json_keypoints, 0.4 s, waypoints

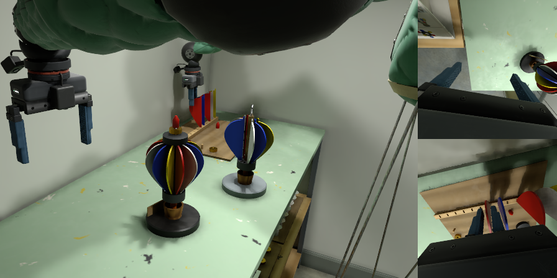R 973 -246 131, -6 -2 -100, 25 -97 0, 17. L 580 621 291, 0 0 -100, 0 -100 0, 110. Base. Camera 14 948 547, 55 -76 -35, -80 -60 6
{"right": {"points": [981.0, -244.1, 250.9, 968.7, -228.5, 131.1, 978.0, -264.4, 131.2]}, "left": {"points": [580.4, 621.6, 411.0, 579.5, 556.2, 291.3, 580.0, 686.2, 290.8]}, "base": [0.0, 0.0, 0.000]}

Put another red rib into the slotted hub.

{"right": {"points": [981.0, -244.1, 246.7, 970.9, -236.7, 126.9, 975.9, -256.2, 127.0]}, "left": {"points": [580.2, 621.3, 411.2, 579.5, 556.0, 291.4, 579.9, 686.0, 291.0]}, "base": [-0.1, -0.1, 0.000]}
